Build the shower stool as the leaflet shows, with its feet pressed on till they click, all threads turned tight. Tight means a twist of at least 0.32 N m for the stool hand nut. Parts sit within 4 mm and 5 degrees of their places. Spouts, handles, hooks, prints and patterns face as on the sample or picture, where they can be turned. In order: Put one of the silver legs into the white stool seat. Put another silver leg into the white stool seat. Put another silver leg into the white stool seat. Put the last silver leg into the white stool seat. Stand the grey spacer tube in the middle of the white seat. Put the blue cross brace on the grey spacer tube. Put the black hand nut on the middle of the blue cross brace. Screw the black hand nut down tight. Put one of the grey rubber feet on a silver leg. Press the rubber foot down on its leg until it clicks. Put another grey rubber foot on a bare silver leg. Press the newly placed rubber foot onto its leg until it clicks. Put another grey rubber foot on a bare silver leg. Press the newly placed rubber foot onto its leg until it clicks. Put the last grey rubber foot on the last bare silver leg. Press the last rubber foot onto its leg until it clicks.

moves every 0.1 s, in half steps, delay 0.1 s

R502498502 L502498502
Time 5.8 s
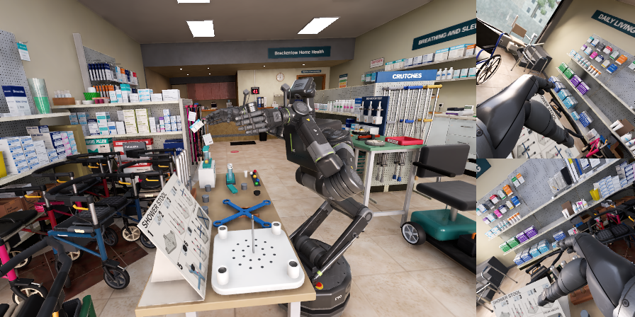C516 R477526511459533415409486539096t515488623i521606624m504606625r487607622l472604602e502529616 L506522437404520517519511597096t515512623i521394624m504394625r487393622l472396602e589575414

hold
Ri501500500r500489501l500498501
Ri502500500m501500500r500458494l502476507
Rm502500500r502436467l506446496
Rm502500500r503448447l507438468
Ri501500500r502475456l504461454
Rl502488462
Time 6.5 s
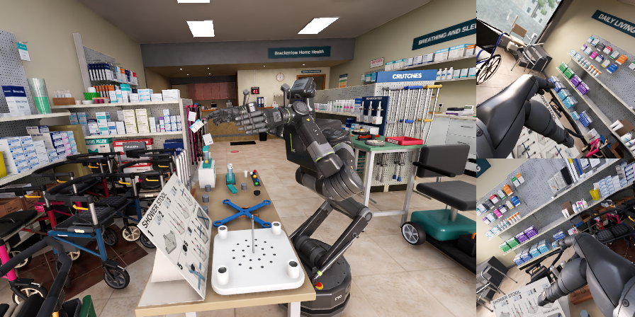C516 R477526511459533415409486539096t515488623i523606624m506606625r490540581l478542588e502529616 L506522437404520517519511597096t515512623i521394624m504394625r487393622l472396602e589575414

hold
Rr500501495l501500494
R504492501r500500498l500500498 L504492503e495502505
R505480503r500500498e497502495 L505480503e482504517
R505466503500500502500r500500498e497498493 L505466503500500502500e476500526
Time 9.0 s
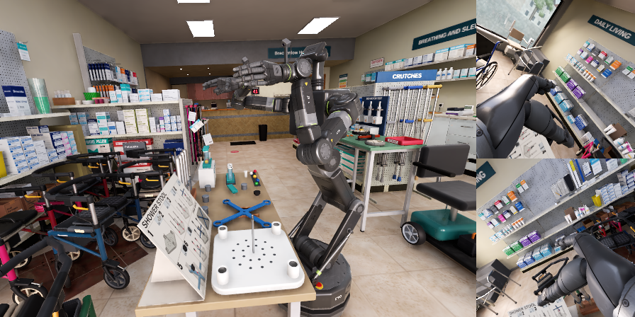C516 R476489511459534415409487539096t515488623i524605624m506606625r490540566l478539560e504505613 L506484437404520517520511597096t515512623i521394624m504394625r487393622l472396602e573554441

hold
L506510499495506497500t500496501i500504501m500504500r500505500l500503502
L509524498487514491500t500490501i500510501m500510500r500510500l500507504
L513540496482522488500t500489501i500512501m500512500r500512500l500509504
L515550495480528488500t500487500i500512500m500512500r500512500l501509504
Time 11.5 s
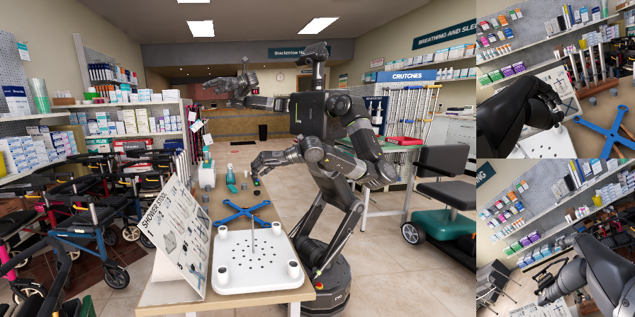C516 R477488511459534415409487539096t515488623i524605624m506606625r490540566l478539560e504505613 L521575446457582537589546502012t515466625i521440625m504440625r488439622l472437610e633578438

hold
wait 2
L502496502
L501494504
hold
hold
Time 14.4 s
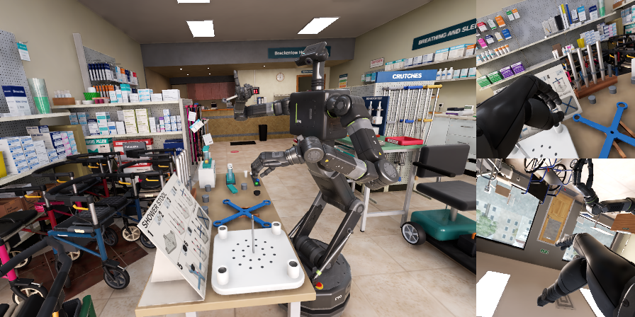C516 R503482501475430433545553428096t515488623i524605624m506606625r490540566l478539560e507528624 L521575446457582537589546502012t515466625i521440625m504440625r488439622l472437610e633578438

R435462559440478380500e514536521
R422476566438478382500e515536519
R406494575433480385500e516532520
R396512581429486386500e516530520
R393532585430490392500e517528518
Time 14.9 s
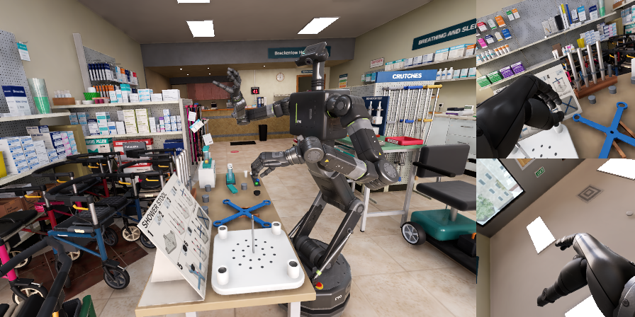C516 R479479519420458458559447439096t515488623i524605624m506606625r490540566l478539560e511535629 L521575446457582536589546502012t515466625i521440625m504440625r488439622l472437610e633578438

R395552589428496398500e518526522
R398570594427502404500e518524520
R408584594428508412500e517522518
R418594594430514419500e517522516
R433604593433520426500e515518515
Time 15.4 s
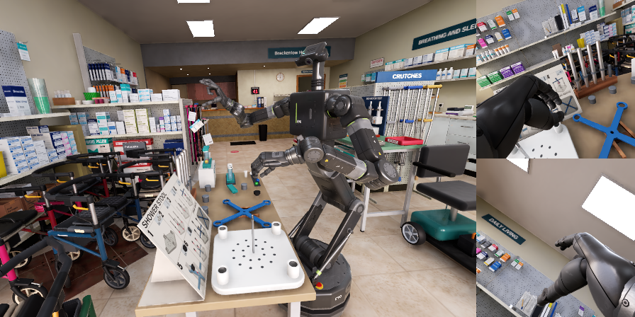C516 R453500543406511469490401493096t515488623i524605624m506606625r490540566l478539560e516541634 L521575446457583536589546502012t515466625i521440625m504440625r488439622l472437610e633578438

R450608590438526433500e515516515
R464608587443530440500e514514513
R480602582449532447500e514512513
R491598578456532455500e514512513
R499590569463532460500e512510513
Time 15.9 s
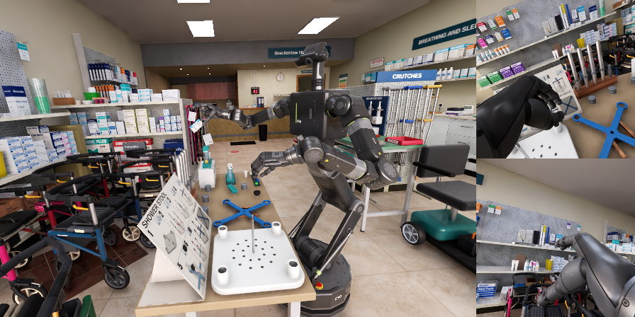C516 R445528565414545476449427546096t515488623i524605624m506606625r490540566l478539560e520545638 L521575446457583536589546502012t515466625i521440625m504440625r488439622l472437610e633578438

R506580562470532466500e509508508
R512566553475528471500e507506505
R513556545480526478500e507506505
R513544535485522483500e505504505
R511534527489516486500
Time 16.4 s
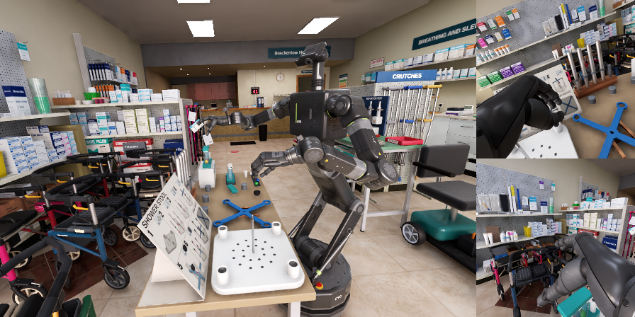C516 R447546578422561484449453572096t515488623i524605624m506606625r490540566l478539560e522546641 L521575447457583536589546502012t515466625i521440625m504440625r488439622l472437610e633578438

R509522518494512491500
R506510511497506495500
hold
hold
hold
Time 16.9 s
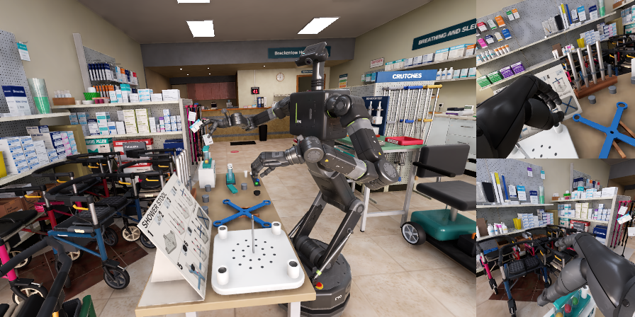C516 R449550581424564486451458576096t515488623i524605624m506606625r490540566l478539560e523547641 L521575447457583536589546502012t515466625i521440625m504440625r488439622l472437610e633578438

hold
hold
hold
R502496500
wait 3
B500501502
B502505510
B504511525
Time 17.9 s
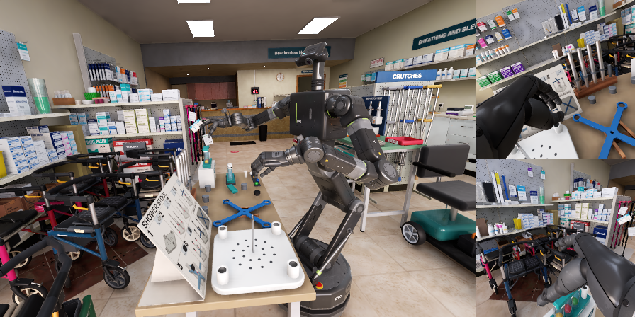C516 R449549581424564486450458576096t515488623i524605624m506606625r490540566l478539560e522547640 L521575446457583536589546502012t515466625i521440625m504440625r488439622l472437610e634578437

B507519541
B508525555
B510530565
R501498494 B511533572
R502498500500502500500 B511535574
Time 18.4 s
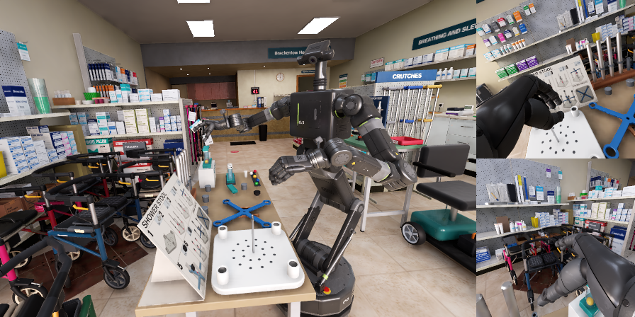C516 R446549539428564472438458566096t515488623i524605624m506606625r490540566l478539560e506547607 L541575420451583528587546518012t515466625i521440625m504440625r488439622l472437610e657578431

B510534572
B509531567
B509526559
B507521546
B505514531
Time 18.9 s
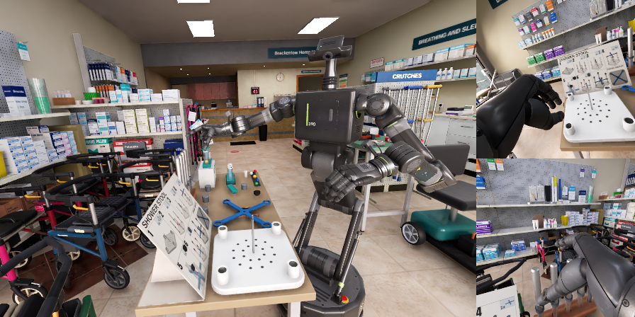C516 R454549484436564457424458550096t515488623i524605624m506606625r490540566l478539560e497547567 L575575391445582516580546538012t515466625i521440625m504440625r488439622l472437610e683578430

B502507515
hold
hold
hold
hold
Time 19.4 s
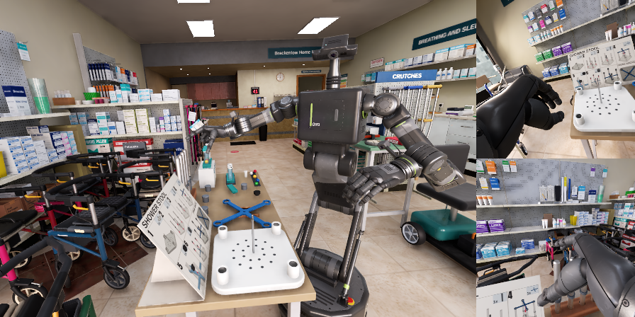C516 R456549477438564454422458547096t515488623i524605624m506606625r490540566l478539560e496547562 L581575388445583513579546541012t515466625i521440625m504440625r488439622l472437610e686578430

hold
R495522507497506493500t500504501i500493501m500496500
R486548520494512487500t500510501i500487501m500490500
R477572536492520480500t500511501i500486501m500488500 L500498502
R476582548488526477500t500512500i500488500m500488500
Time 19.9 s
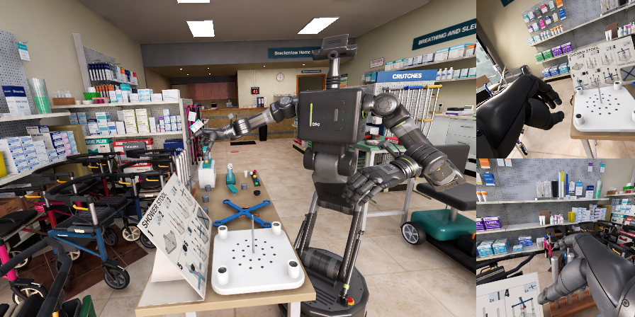C516 R455556479440566456423464552088t515494624i524595626m506600625r490540566l478539560e498550564 L581575388445582513579546541012t515466625i521440625m504440625r488439622l472437610e686578430

R480588561487528475500t500512500i500489500m500488500e515512529
R486584571488530477500t500512500i500496500m500488500e515506540
R492576582488530479500t500507500i500496500m500495500e515500548
R499568589487530481500t500505500i500497500m500495500e516496552
R503558596489530482500t500510499i500494499m500496499r500500499l501500499e515484558
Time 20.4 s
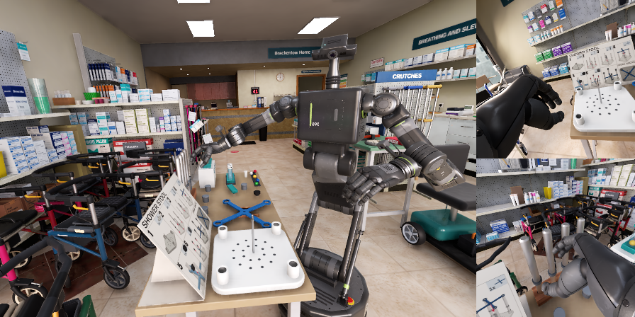C516 R451578497443574463434486574059t515510624i524584626m506584625r490540566l478539560e502551575 L581575388445583513579546541012t515466625i521440625m504440625r488439622l472437610e686578430

R501548598493530484500t500501500i500499500m500498500r500500501l501500500
R488542600495532485500t500499500r500500501
R473538597497532483500r500500501
R457528585502530482500
R446518569504526482500
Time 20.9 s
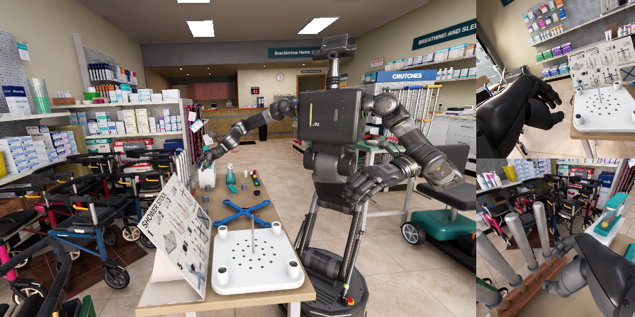C516 R447590522446580474455499589055t515512624i524582626m506582625r490540566l479539560e505545587 L581575388445582513579546541012t515466625i521440625m504440625r488439622l472437610e686578430

R450508545505520487500
R464502526504514493500
R482498511503506496500
hold
hold
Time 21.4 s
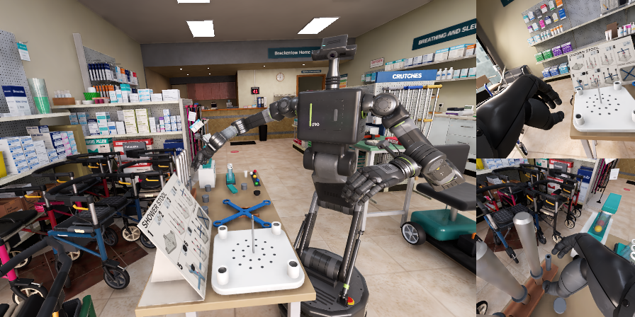C516 R438593531450585483467500594055t515512624i524582626m506582625r490540566l479539560e504545585 L581575388445583513579546541012t515466625i521440625m504440625r488439622l472437610e686578430

hold
R487508495t500503500i500497500m500497500
R473518491500502500500t500506500i500495500m500495500
R464524487e494520470
R460520486t500504500i500495500m500495500
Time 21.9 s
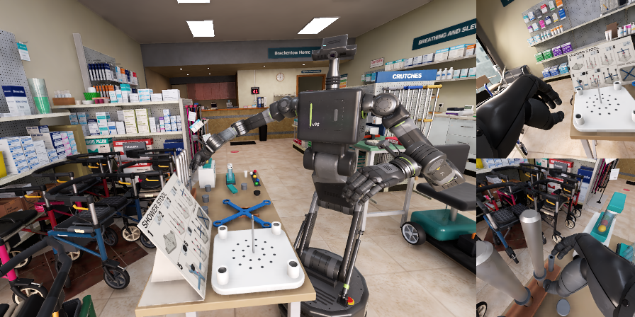C516 R433596530450585483468500595047t515516624i524578626m506578625r490540566l479539560e503548582 L581575388445583513579546541012t515466625i521440625m504440625r488439622l472437610e686578430

R467514489t500504500i500495500m500495500
R479510492i500495500m500495500
R491502496t500504500i500494500m500495500
R496500497t500504500i500494500m500495500
Rt500504500i500494500m500495500
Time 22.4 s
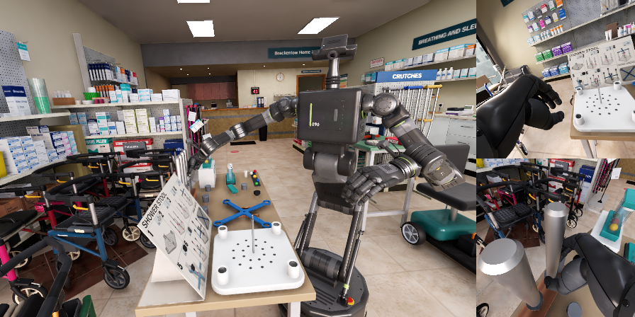C516 R428598528450585483468500595034t515521624i524570626m506571625r490540566l479539560e503550577 L581575388445583513579546541012t515466625i521440625m504440625r488439622l472437610e686578430

Rt500504500i500494500m500495500
Rt500504500i500494500m500495500
Rt500504500i500494500m500495500
Rt500504500i500494500m500495500
Rt500504500i500494500m500495500
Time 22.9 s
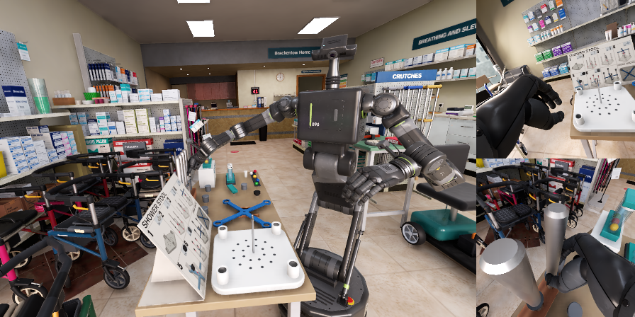C516 R428598528450585483468500595021t515526624i524562626m506563625r490540566l479539560e503550577 L581575388445583513579546541012t515466625i521440625m504440625r488439622l472437610e686578430

R502498500t499500500i500499499m500495500
Rm500495500
Rt500506499i499495499m500499499r500500499
Rt501512497i499493499m500498498r500500497l500500498
Rt501513497i499493499l500500497
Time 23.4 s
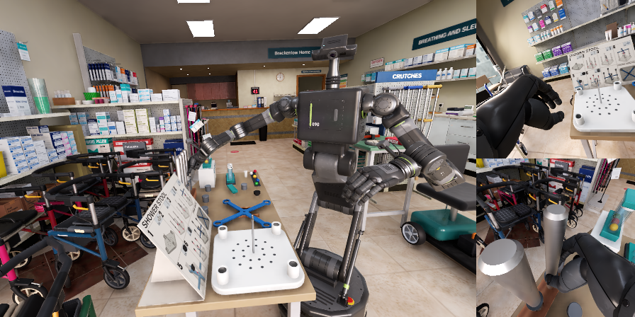C516 R428598528450585483468500595019t515526625i524560626m506560625r490540565l479539559e503550577 L581575388445583513579546541012t515466625i521440625m504440625r488439622l472437610e686578430

Ri499493498m500497498r500500497l501500497
R502494498i499492497m500496498r500500497l501500497
R502472500r500500497
R500444500r500500497l500500498
R500422498t503512497r500500497l500500498
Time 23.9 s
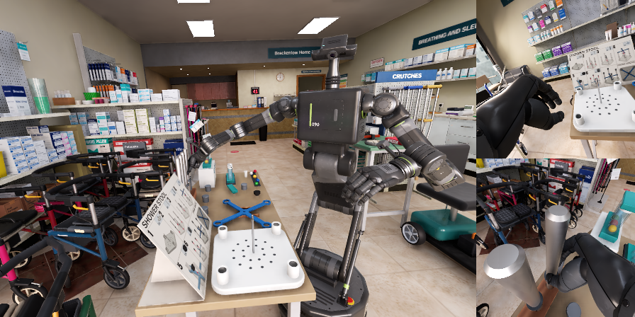C516 R428593528450585483468500595017t514527624i525559626m506560625r490540561l479539555e502548578 L581575388445583513579546541012t515466625i521440625m504440625r488439622l472437610e686578430

R507414497500496500500t503513497i498492498m500495499l500500498
R521420496500484502500t503515496i498491497m500495498r500501497l500501498
R536436493500472502500l500501498
R547460491500464500500
R551478488500460500500t503514497r500501499l500501499
